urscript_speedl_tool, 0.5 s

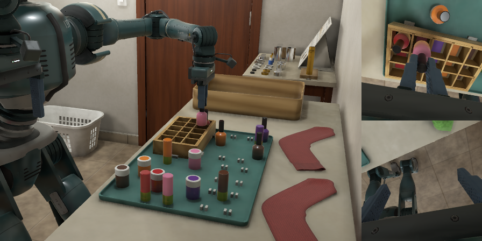R -289 251 695, 0 100 0, -46 0 -89, 110. L 75 393 1272, 0 100 0, -31 -1 -95, 15. Base. Camera 520, 1 33 94, 100 -2 0

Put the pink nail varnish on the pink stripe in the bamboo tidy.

speedl(in_tool([0.000, 0.000, 0.000, 0.00, 0.00, 0.00]), a=5) # right
rq_move(0) # right
speedl(in_tool([0.001, -0.002, 0.020, 0.00, 0.00, 0.00]), a=5) # left
rq_move(234) # left
set_base([0.000, 0.000, 0.000])
